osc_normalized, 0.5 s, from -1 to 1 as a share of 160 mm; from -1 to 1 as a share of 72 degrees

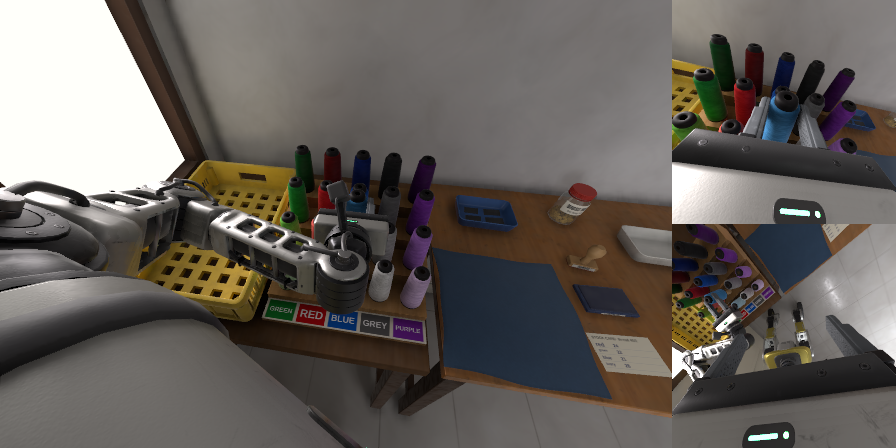R 396 -73 571, 0 0 -100, 0 -100 0, 110. L 426 213 244, 87 40 -28, 42 -91 0, 39. Base. Head 34 48. Camera 105 44 585, 56 37 -74, 56 -83 0

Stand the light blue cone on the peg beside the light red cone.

[0.000, 0.000, 0.000, 0.000, 0.000, 0.000, -1.00, -0.003, -0.002, -0.346, -0.003, 0.006, 0.001, 0.46, 0.000, 0.000, 0.000, 0.000, 0.000]
